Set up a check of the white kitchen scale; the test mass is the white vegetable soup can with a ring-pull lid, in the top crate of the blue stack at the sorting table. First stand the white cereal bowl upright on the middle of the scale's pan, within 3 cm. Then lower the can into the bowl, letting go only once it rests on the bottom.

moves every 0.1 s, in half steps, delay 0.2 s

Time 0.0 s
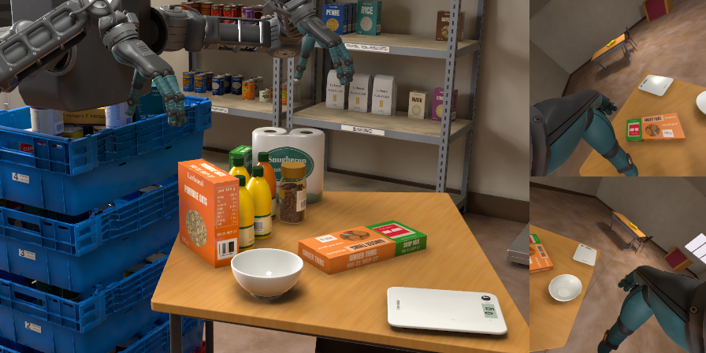C517 R448577609500600499587500450096t515488623i521606624m504606625r487607622e353575593 L530576707500600500414500550096t515512623i521394624m504394625r487393622e510567803

hold
B503500496
B509500485
B518500471
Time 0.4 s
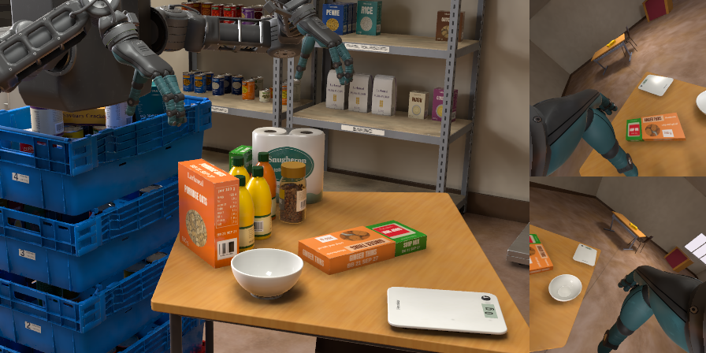C517 R448577609500600499587500450096t515488623i521606624m504606625r487607622e353575593 L530577707500600500414500550096t515512623i521394624m504394625r487393622e510567803

B528501456
B536502444
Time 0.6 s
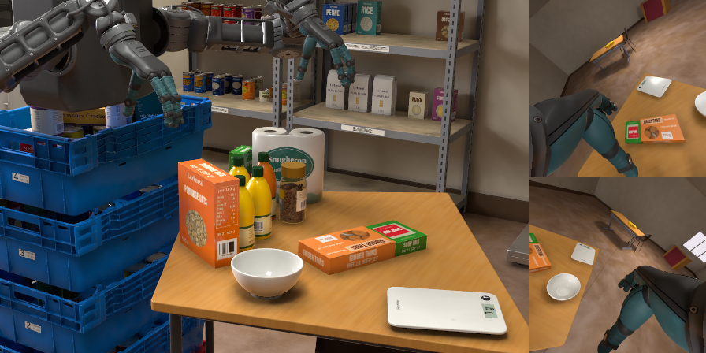C517 R446577607500600499585500448096t515488623i521606624m504606625r487607622e352575593 L531577703500600500415500553096t515512623i521394624m504394625r487393622e512567800

B542503435
B546505430
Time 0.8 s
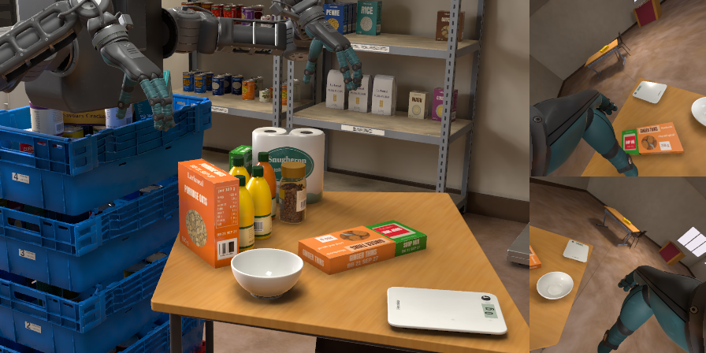C517 R443577600500600499581500442096t515488623i521606624m504606625r487607622e348575593 L535577690500600500419500559096t515512623i521394624m504394625r487393622e521567790

B547508426
B546511426
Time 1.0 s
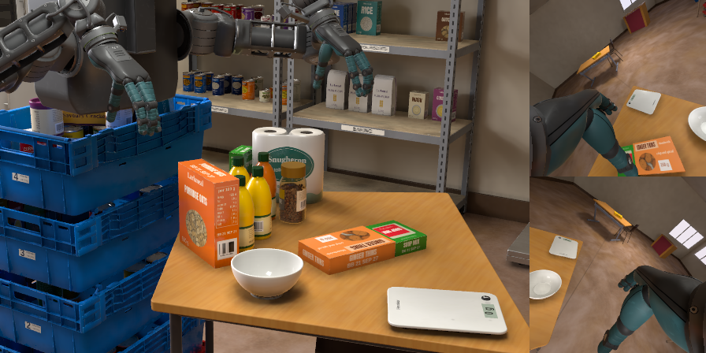C517 R439577592500600499575500434096t515488623i521606624m504606625r487607622e343575594 L539577671500600500425500566096t515512623i521394624m504394625r487393622e534567774

B543513430
B538513437
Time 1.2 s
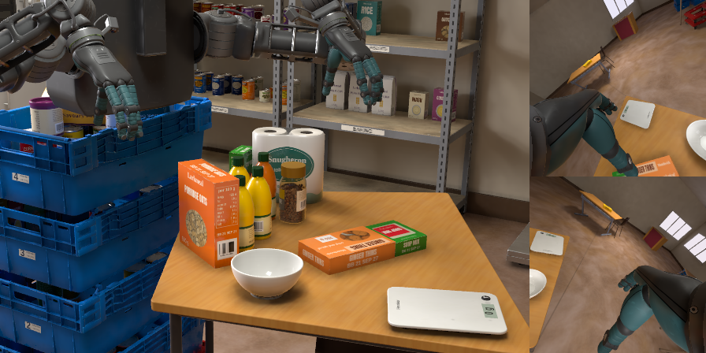C517 R433577584500600499567500426096t515488623i521606624m504606625r487607622e339575596 L541576652500600500433500574096t515512623i521394624m504394625r487393622e548567754

B531512447
B524511459
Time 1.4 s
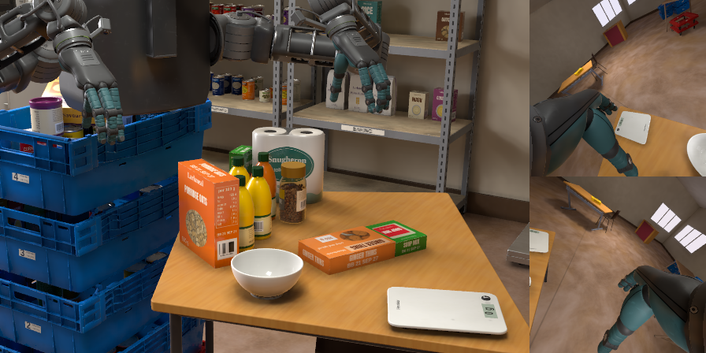C517 R428577578500600499559500420096t515488623i521606624m504606625r487607622e335575601 L543576635500600500441500581096t515512623i521394624m504394625r487393622e560567735

B515508472
B507504487
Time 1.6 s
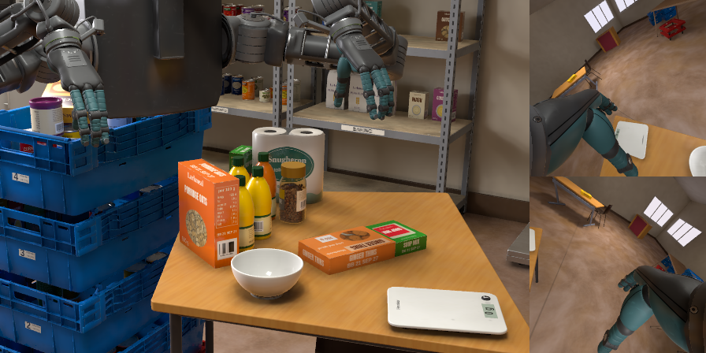C517 R424577575500600499553500415096t515488623i521606624m504606625r487607622e332575604 L543576623500600500447500585096t515512623i521394624m504394625r487393622e568567720

hold
hold
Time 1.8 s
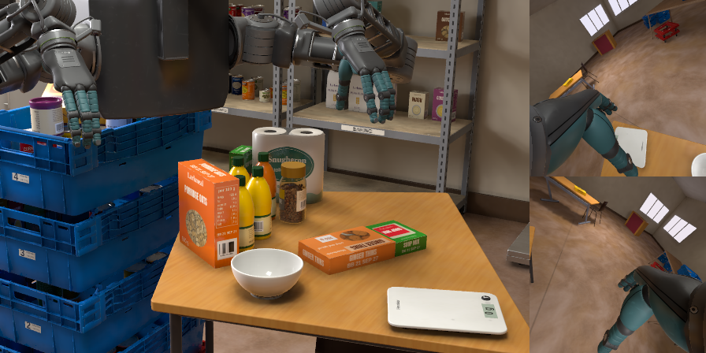C517 R422577574500600499550500413096t515488623i521606624m504606625r487607622e332575607 L543576617500600500450500587096t515512623i521394624m504394625r487393622e572567711

hold
hold
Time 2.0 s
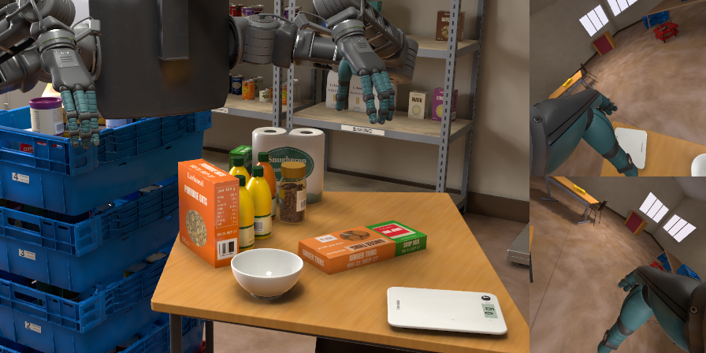C517 R422577574500600500550500413096t515488623i521606624m504606625r487607622e332575607 L542577618500600500450500587096t515512623i521394624m504394625r487393622e573567710

hold
hold
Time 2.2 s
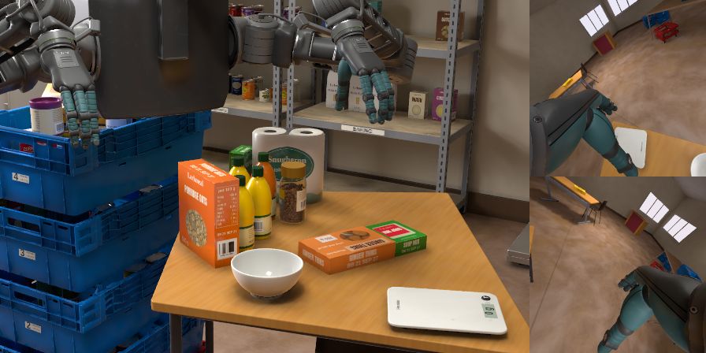C517 R422577574500600500550500414096t515488623i521606624m504606625r487607622e332575607 L542576618500600500450500587096t515512623i521394624m504394625r487393622e572567711

L496506498504508502500t500491501i500509501m500509500r500510500
L488514495506514506500t500489501i500512501m500512500r500512500
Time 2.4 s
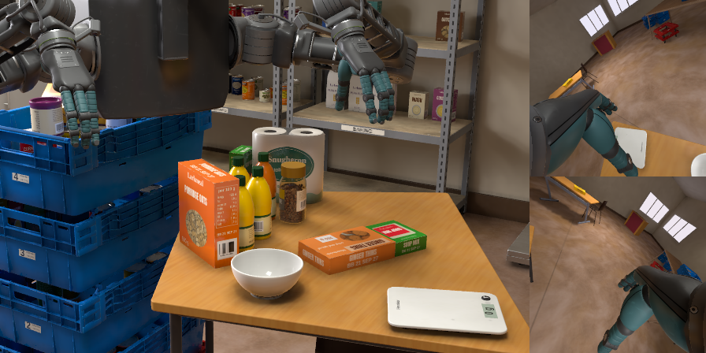C517 R422577574499600500550500414096t515488623i521606624m504606625r487607622e332575607 L542576618500600500450500587096t515512623i521394624m504394625r487393622e572567711

L475530488511522507500t500487501i500514501m500512500r500512500
L463546485513526509500t500488500i500511500m500512500r500512500
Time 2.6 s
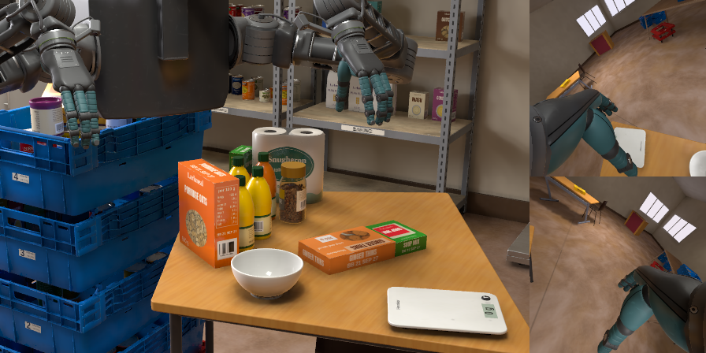C517 R422577574499600500550500413096t515488623i521606624m504606625r487607622e332575607 L541577617499600502454498589093t515507624i521400625m504399625r488399622e572567710

L452560480515530509500t500488500i500511500m500512500r500512500
L446568480517530509500t500488500i500510500m500512500r500512500
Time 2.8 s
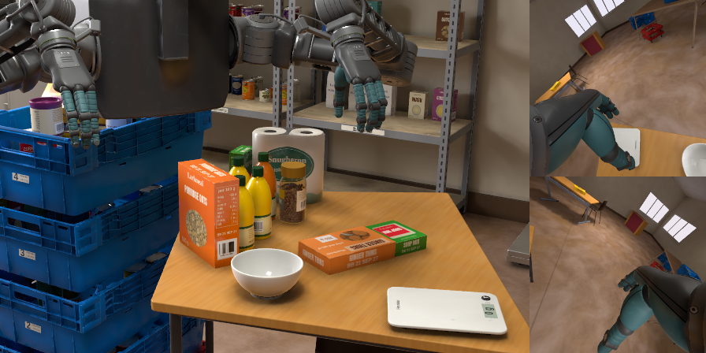C517 R422577574499600500550500413096t515488623i521606624m504606625r487607622e332575607 L538581616496600506462493592077t515500624i521408626m504406625r488406622e572568709

L440574479517532507500t500488500i500511500m500512500r500512500
L436576481517530507500t500489500i500511500m500512500r500512500
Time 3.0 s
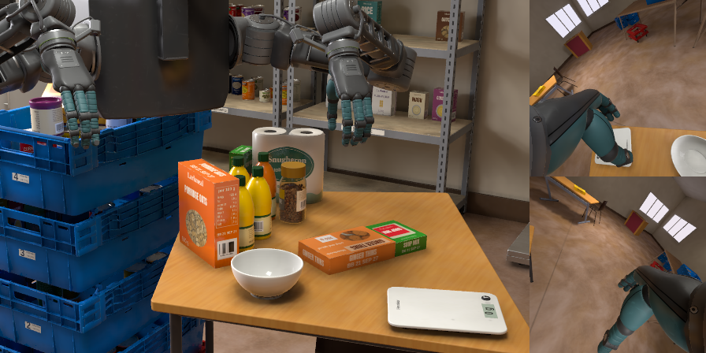C517 R422577574499600500550500413096t515488623i521606624m504606625r487607622e332575607 L533588614494599512472487595062t515492624i521415626m504414625r488414622e571571706

L434578481516530505500t500492500i500505500m500505500r500505500
L434580481516530505500t500498500i500504500m500505500r500504500
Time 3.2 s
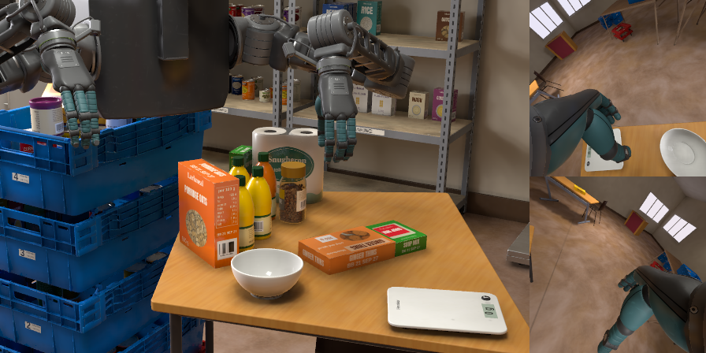C517 R422577574499600499550500413096t515488623i521606624m504606625r487607622e332575607 L526596613494598519484480597048t515485624i521422626m504422625r488422622e569574702

L434582483518530503500t500498500i500502500m500502500
L435582485518530503500t500494499i500507499m500504499e468524452
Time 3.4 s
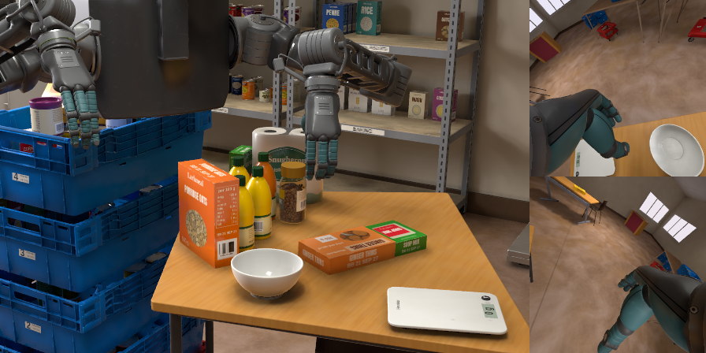C517 R422577574499600499550500413096t515488623i521606624m504606625r487607622e332575607 L519604611495596526495474596039t515480624i521426626m504426625r488426622e567578697

L435584487518530501500t500498500i500501500m500501500
L437584487516530501500
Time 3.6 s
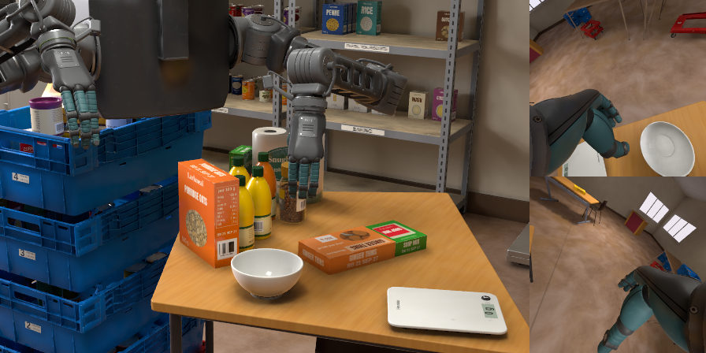C517 R422577574499600499550500413096t515488623i521606624m504606625r487607622e332575607 L513613609497594533506467594037t515480624i521428626m504428625r488427622e563581692

L439584489516530499500
L441584491518530497500
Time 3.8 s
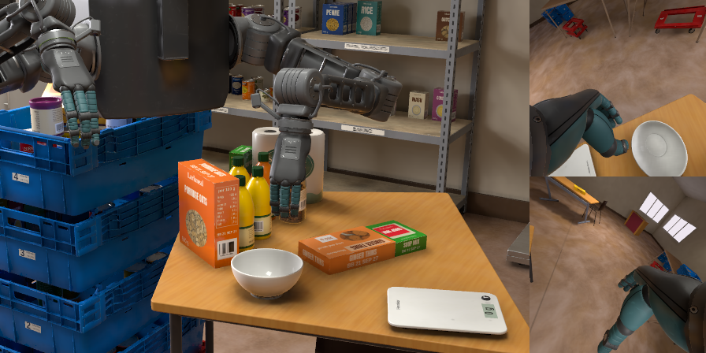C517 R422577574499600499550500413096t515488623i521606624m504606625r487607622e332575607 L506622608501592540516460590033t515477624i521430625m504429625r488427622e559583687

L447578494516528497500
L460568495514524497500
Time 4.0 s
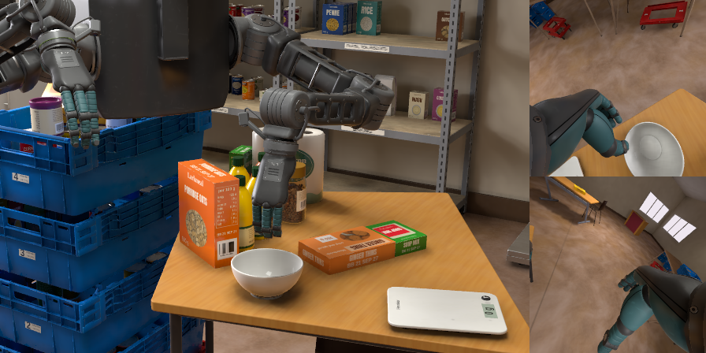C517 R422577574499600499550500413096t515488623i521606624m504606625r487607622e332575607 L500631607506589545526455585034t515478624i521428626m504428625r488428622e555587682

L476550498510518497500
L488534499506512498500
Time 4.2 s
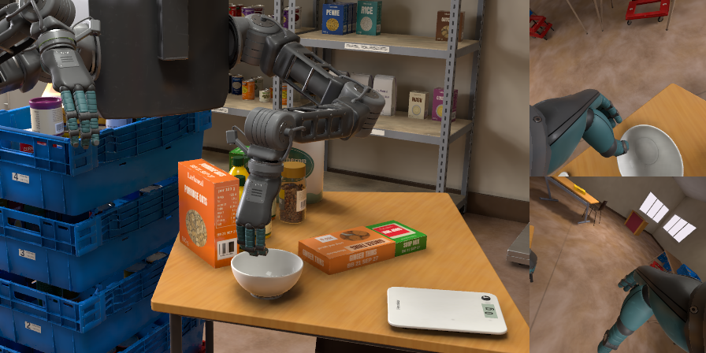C517 R422577574499600499550500413096t515488623i521606624m504606625r487607622e332575607 L494639607512586550534449579035t515478624i521428626m504428625r488428622e549590677

L496516498502506500500
hold
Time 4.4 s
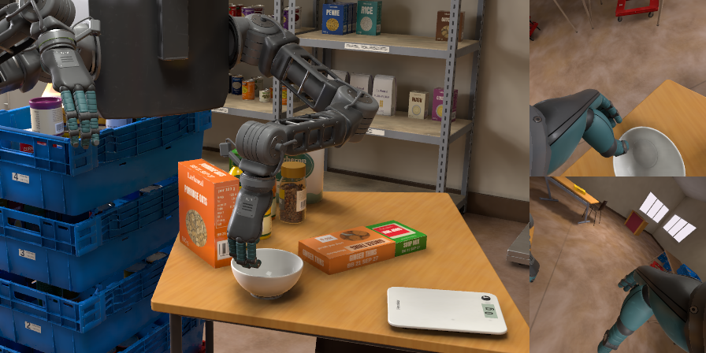C517 R422577574499600499550500413096t515488623i521606624m504606625r487607622e332575607 L492643607516584552538446575035t515478624i521428626m504428625r488428622e545591674

L500500500500500500500
hold
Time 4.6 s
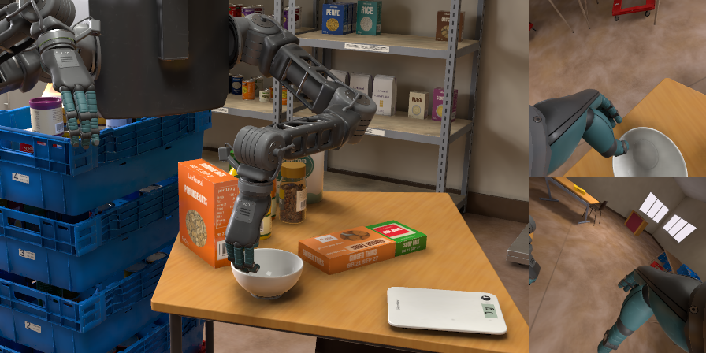C517 R422577574499600499550500413096t515488623i521606624m504606625r487607622e332575607 L492645607517584552539446574035t515478624i521428626m504428625r488428622e544592674

L500502502t500495500i500505500m500505500r500505500
L504518504t501487497i500508498m500504499
L507538508t500496500i500504500m500504500
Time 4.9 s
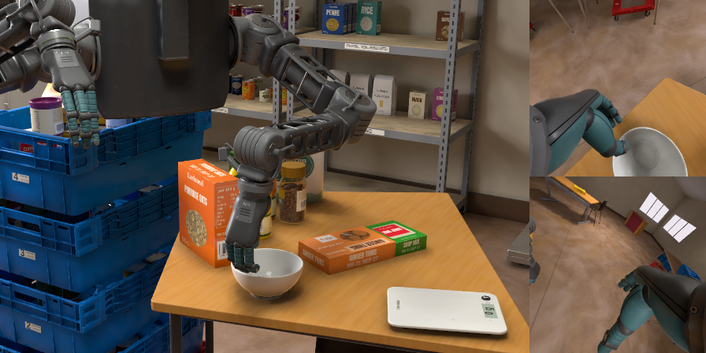C517 R422577574499600500550500413096t515488623i521606624m504606625r487607622e332575607 L492645607518584552539446574034t515478624i521428626m504429625r488428622e544592674

L509552511t501486496i500509498m500504499
L509556513t499504501i500498500m500499500
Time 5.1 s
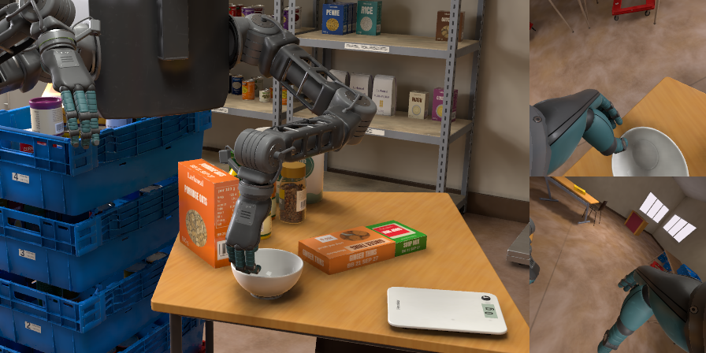C517 R422577574499600499550500413096t515488623i521606624m504606625r487607622e332575607 L493647607517584552539446574022t516470623i521434625m504432625r488432622e544593674

L509558513i500498500m500499500e503516514
L507556513m500499501
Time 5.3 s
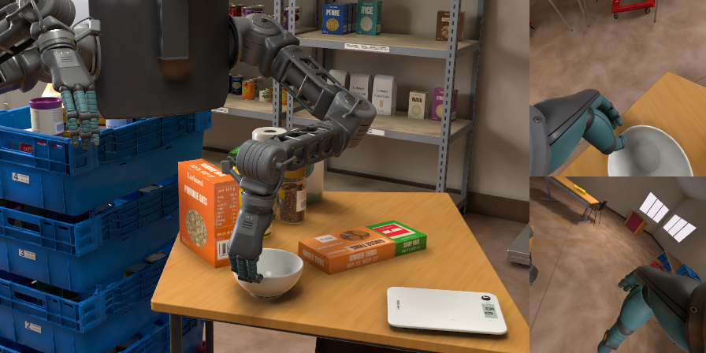C517 R422577574499600500550500413096t515488623i521606624m504606625r487607622e332575607 L494653608517584552539446574015t516466622i521437624m504434625r488432622e544595676

L507544510
L505534508
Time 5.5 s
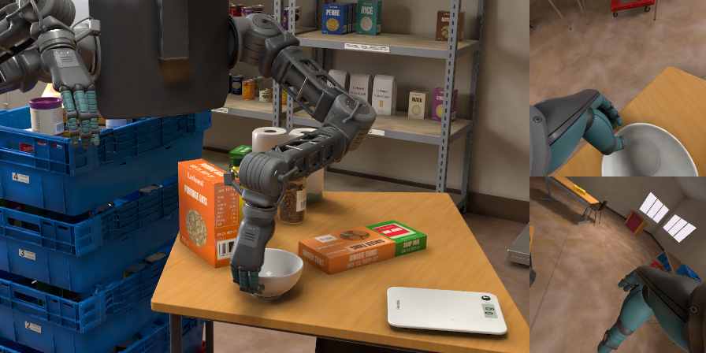C517 R422577574499600499550500413096t515488623i521606624m504606625r487607622e332575607 L494659610518583552539445574023t515471624i521434625m504433625r488432622e544597677

L502518504
hold
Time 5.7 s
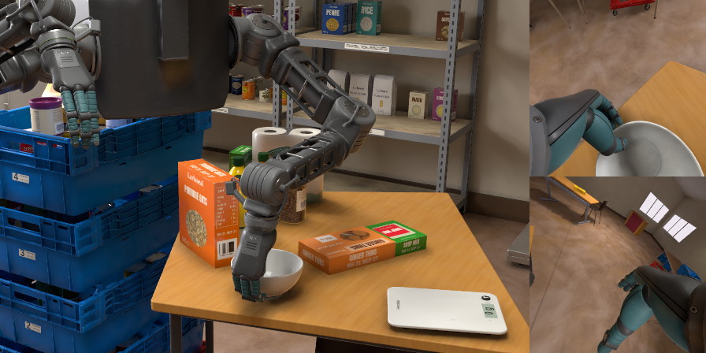C517 R422577574499600500550500413096t515488623i521606624m504606625r487607622e332575607 L495664611517583552539445574025t515473624i521433625m504433626r488432622e544599678

hold
hold
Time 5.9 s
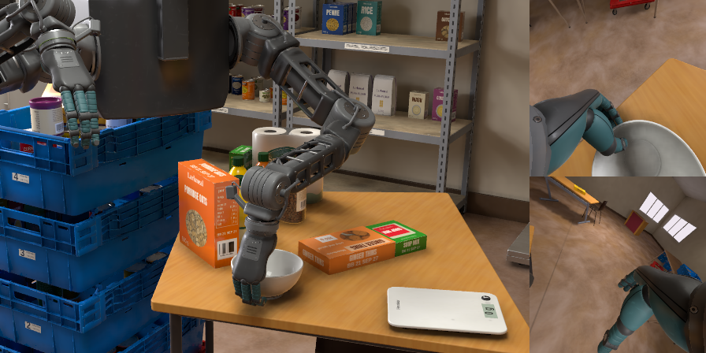C517 R422577574499600500550500413096t515488623i521606624m504606625r487607622e332575607 L495665611517584552539446574025t515473624i521433625m504433626r488432622e544599679

Lt500496500i500503500m500506499r500505500
hold
Lt500496500i500503500m500505500r500505500
Lt500496500i500503500m500504500r500505500
